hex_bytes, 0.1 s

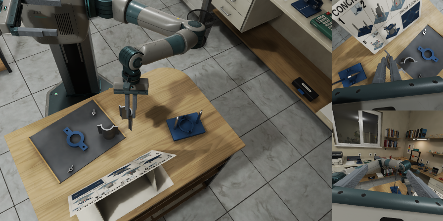R -314 691 769, 99 7 9, 9 6 -99, 128. L -49 1000 576, 0 94 -34, -100 -1 -4, 12. Base. Camera 2052, 8 85 51, 100 -10 0

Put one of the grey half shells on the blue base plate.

8008008008008008000007BC6DC7F27E9801842FFF800800800
